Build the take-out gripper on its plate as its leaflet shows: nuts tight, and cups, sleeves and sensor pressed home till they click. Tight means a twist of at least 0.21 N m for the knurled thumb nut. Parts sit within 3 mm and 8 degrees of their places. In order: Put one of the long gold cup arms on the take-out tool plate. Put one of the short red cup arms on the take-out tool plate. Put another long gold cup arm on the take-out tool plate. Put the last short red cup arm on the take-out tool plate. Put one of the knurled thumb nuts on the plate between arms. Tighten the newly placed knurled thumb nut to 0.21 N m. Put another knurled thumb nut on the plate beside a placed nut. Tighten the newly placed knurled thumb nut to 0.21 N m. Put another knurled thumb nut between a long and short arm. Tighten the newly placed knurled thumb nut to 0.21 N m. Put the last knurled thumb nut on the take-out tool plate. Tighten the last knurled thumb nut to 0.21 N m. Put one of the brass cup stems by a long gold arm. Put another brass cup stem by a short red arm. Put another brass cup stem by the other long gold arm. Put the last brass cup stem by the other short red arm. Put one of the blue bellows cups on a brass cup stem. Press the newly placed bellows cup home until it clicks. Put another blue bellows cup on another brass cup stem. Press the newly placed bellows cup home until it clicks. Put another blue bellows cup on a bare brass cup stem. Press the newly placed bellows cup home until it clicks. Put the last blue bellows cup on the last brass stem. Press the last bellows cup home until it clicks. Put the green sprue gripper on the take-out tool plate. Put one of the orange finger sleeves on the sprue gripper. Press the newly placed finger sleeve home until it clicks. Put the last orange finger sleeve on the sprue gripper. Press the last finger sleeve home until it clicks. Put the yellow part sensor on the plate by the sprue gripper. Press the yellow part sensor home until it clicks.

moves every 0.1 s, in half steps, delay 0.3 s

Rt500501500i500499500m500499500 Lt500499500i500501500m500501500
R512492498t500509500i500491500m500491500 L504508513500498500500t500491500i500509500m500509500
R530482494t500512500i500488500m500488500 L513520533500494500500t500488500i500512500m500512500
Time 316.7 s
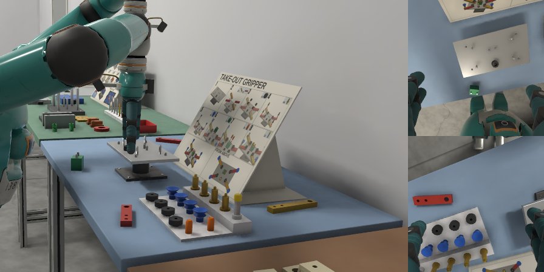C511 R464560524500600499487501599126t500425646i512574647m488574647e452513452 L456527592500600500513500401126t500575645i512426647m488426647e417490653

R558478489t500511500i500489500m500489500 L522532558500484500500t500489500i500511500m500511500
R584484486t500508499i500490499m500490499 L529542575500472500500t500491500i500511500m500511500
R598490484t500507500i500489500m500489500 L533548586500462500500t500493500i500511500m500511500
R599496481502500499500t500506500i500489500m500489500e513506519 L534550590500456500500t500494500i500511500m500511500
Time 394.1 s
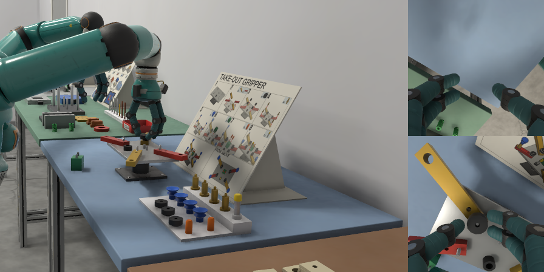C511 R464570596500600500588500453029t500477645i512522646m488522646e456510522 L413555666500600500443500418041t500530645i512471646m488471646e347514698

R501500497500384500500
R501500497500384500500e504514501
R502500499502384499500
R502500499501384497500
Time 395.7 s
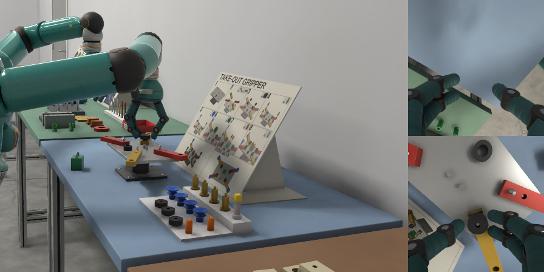C511 R465570596500600500402500518029t500477645i512523646m488523646e459522522 L413555666500600500443500418041t500530645i512471646m488471646e347514698

R498500501501384497500t500507500i500493500m500493500
R498502501500392500500t500504499i500496499m500497499e501506502
R500500500500434500500t500501500i500498500m500498500
R500500500500488500500t500498500i500501500m500499500
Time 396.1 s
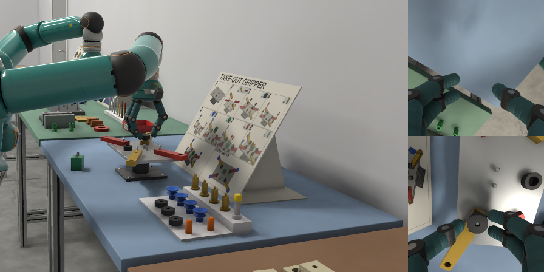C511 R465570596500600500422500438029t500477645i512522646m488522646e459524523 L413555666500600500443500418041t500530645i512471646m488471646e347513698

R502500499500546500500t500507498i500495499m500495499
R502500499500590500500t500515494i500488496m500489496
R502500499500610500500t500521491i500484494m500484494e499488496
R501498497498612501500t500517493i500487495m500486495
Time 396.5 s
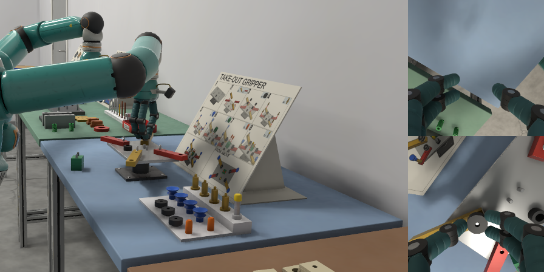C511 R464570596500600500460500409022t500480645i512519646m488519646e459525524 L413555666500600500443500418041t500530645i512471646m488471646e347513698

R499498498499612503500t500518493i500486495m500485495
R499498498501614502500
R499498498500614500500e499488496
R499498498498614501500t500515493i500487495m500487495
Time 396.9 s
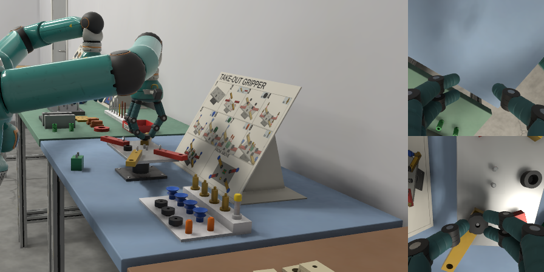C511 R465570596500600500409500458017t500483644i512517646m488517646e459524523 L413555666500600500443500418041t500530645i512471646m488471646e347514698

R497498499498612501500t500517492i500486494m500485494
R497498499500612500500e497488497
R497498499501614502500
R497498499501614502500i500486495e497484497
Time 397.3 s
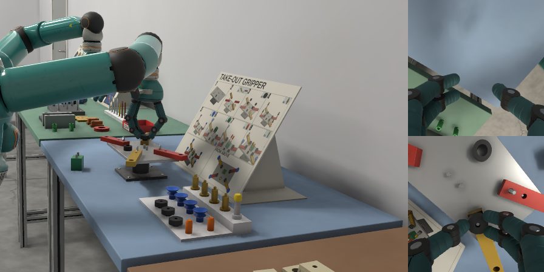C511 R465570596500600500408500540017t500483644i512517646m488517646e459522522 L413555666500600500443500418041t500530645i512471646m488471646e347514698

R498498501501612502500
R498498501500612500500
R498498501500614500500e496482499
R498498501499614503500t500515493i500487495m500487495
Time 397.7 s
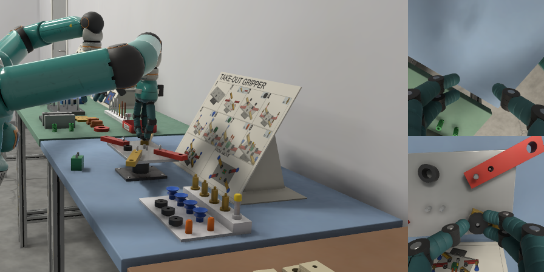C511 R464570595500600500467500595017t500483644i512517646m488517646e459520522 L413555666500600500443500418041t500530645i512471646m488471646e347513698

R498498501501614502500t500517492i500486494m500485494
R499498503500614500500e494482502
R499498503500612500500
R501498502500612500500
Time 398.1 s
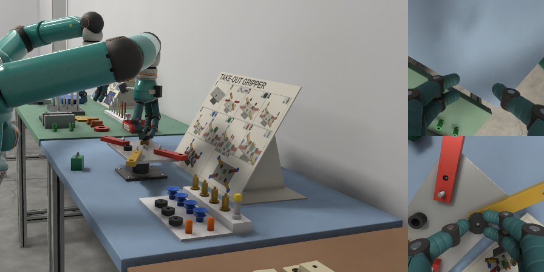C511 R464570595500600500548500588017t500483644i512517646m488517646e458516522 L413555666500600500443500418041t500530645i512471646m488471646e347513698

R501498502501614502500t500512495i500490496m500490496e494482500
R501498502501612502500t500511496i500491497
R501498502500594500500
R500498500500572500500
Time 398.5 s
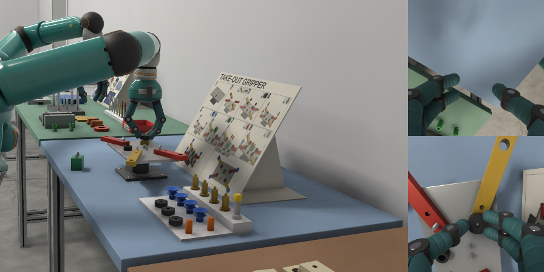C511 R464570596500600500597500524017t500483644i512517646m488517646e457514522 L413555666500600500443500418041t500530645i512471646m488471646e347513698

R500498500500542500500t500514494i500489496m500488496
Rt500516493i500487495m500487495
Rt500518492i500486495m500485495
Rm500485494
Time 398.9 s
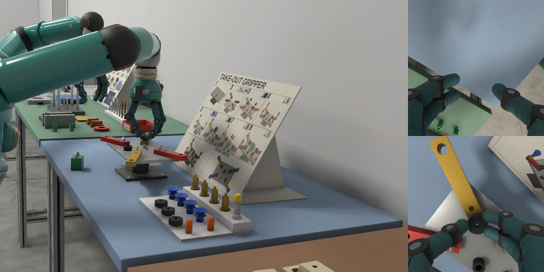C511 R464570596500600500590500457018t500482645i512517646m488517646e456511522 L413555666500600500443500418041t500530645i512471646m488471646e347514698

hold
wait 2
R499496498
hold
hold
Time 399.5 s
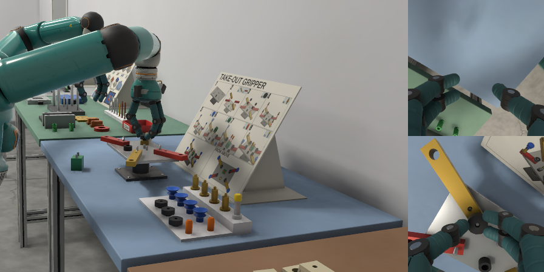C511 R464570596500600501587500451017t500483644i512517646m488517646e456511522 L413555666500600500443500418041t500530645i512471646m488471646e347514698

R500496500500518500500
R500496500500534500500e496488506
R500496500500540500500
R500498500500540500500
R500496500500540500500
R500496500498536501500
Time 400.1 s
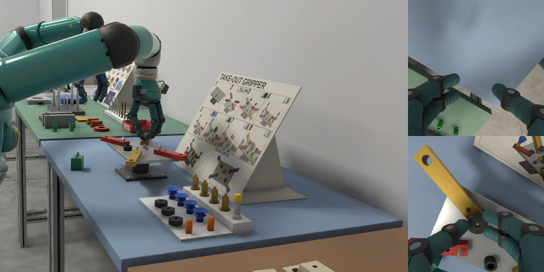C511 R464570596500600500579500439017t500483644i512517646m488517646e455510522 L413555666500600500443500418041t500530645i512471646m488471646e347514698

R500498500500524500500
hold
R500500500500500500500
hold
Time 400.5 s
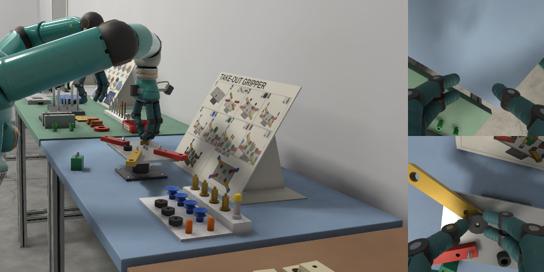C511 R464570596500600500561500421018t500482644i512517646m488517646e455509522 L413555666500600500443500418041t500530645i512471646m488471646e347514698

hold
hold
hold
R500498500500498500500t500516493i500487495m500486495
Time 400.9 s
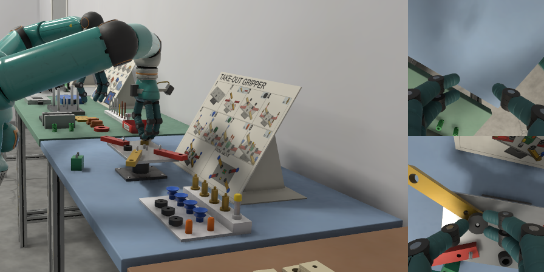C511 R464570596500600500561501420018t500482644i512517646m488517646e455509522 L413555666500600500443500418041t500530645i512471646m488471646e347514698

R500496500500496500500t500508497i500494498m500494498
R500494500500494500500t500499500i500501500m500501500
R500492500500494500500t500498500i500502500m500502500
R499480496t500497500i500503500m500503500
R501468489500496500500t500500499i500499500m500500499
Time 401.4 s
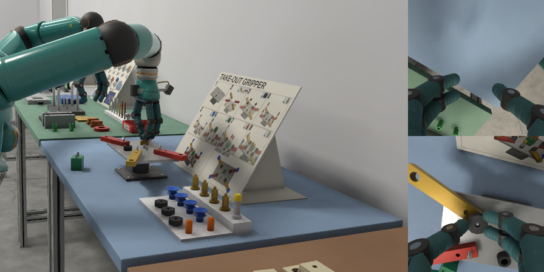C511 R464570596500600500563501422018t500482645i512517646m488518646e455509522 L413555666500600500443500418041t500530645i512471646m488471646e347514698

R506472468500484500500t500495500i500506500m500505500
R512482447500468500500t500492501i500508500m500508500
R516492434500450500500t500492501i500508500
R515496432499438498500i500505500e504504435
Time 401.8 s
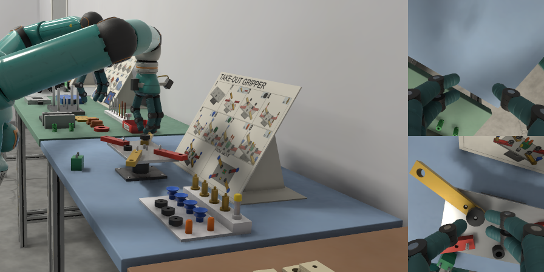C511 R464565595500600501567501425023t500480644i512519647m488520646e455507521 L413555666500600500443500418041t500530645i512471646m488471646e347514698

R514500436499436498500e500504439
R514500441500434500500
R512502443500434500500t500499500
R511502446500434500500
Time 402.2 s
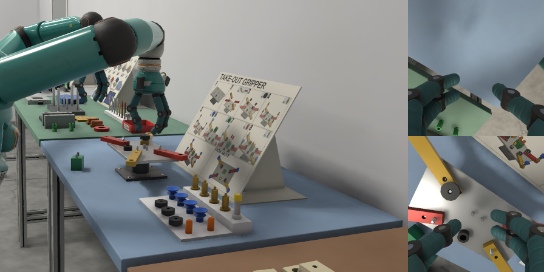C511 R467563581500600501590500456038t500472645i512527647m488527646e456508509 L413555666500600500443500418041t500530645i512471646m488471646e347514698

R512504447497434499500
R512504449499434498500
R511504450500434500500e491506454
R511504450500434500500
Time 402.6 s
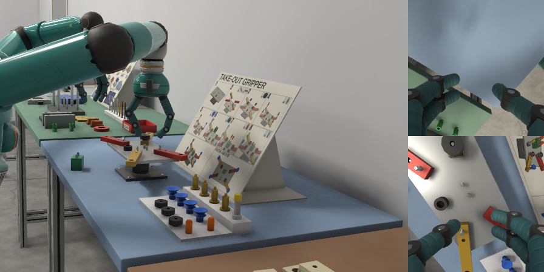C511 R470564569500600501600500503040t500471645i512528647m488528646e456511497 L413555666500600500443500418041t500530645i512471646m488471646e347514698

R511504452500434500500
R511506452498434501500
R509506453499434498500
R509508453499432498500
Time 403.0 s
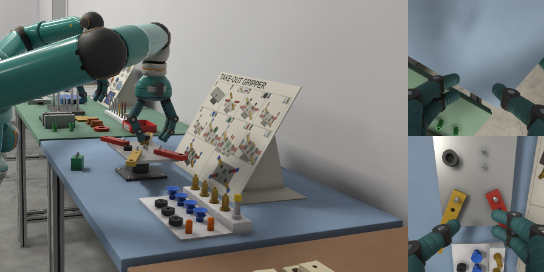C511 R473565557500600501584500555040t500471645i512528647m488528646e454514485 L413555666500600500443500418041t500530645i512471646m488471646e347514698

R509506453500434500500
R511506452500434500500e483504461
R511508452499434498500
R511508452499434498500
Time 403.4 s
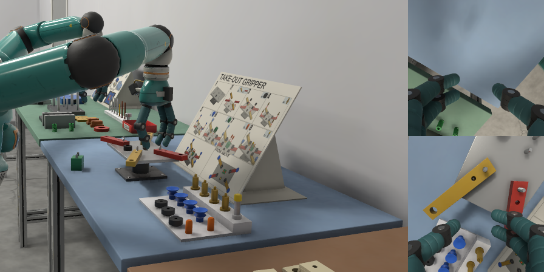C511 R475566548500600500553500585040t500471645i512528647m488528646e452516478 L413555666500600500443500418041t500530645i512471646m488471646e347514698

R511510452500434500500
R511512450500434500500
R510512448499434498500
R511512446499434498500
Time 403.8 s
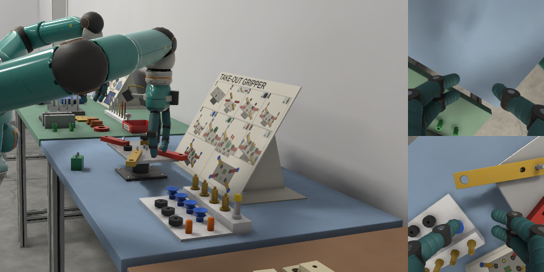C511 R477568538500600501507499600040t500471645i512528647m488528646e449518470 L413555666500600500443500418041t500530645i512471646m488471646e347514698

R513514445500432500500e476502468
R514518442500434500500
R513524439499434498500
R513530439499438498500
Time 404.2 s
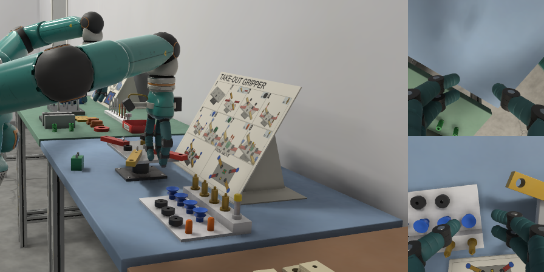C511 R479570526500600501459499591040t500471645i512528647m488528646e444520462 L413555666500600500443500418041t500530645i512471646m488471646e347514698

R511532450499452498500
R507532466500470500500
R503522484498484501500
hold
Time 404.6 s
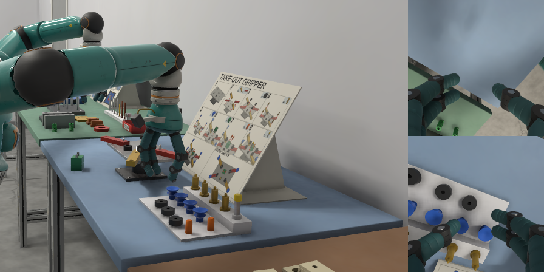C511 R482577513500600501421500561040t500471645i512528647m488528646e437522453 L413555666500600500443500418041t500530645i512471646m488471646e347513698

hold
R500500500
hold
hold
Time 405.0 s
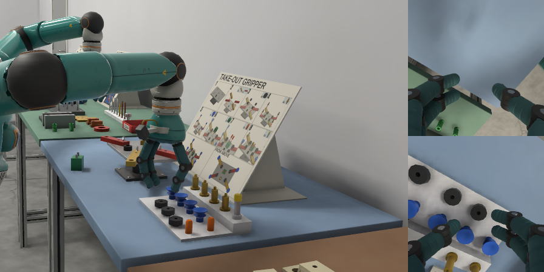C511 R483579510500600500417500555040t500471645i512528647m488528646e437523452 L413555666500600500443500418041t500530645i512471646m488471646e347513698

hold
R501502502
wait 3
R497516499t500501500i500499500
R496534499502500499500t500506499i500495499m500496500
R496538499t500502500i500498500m500499500
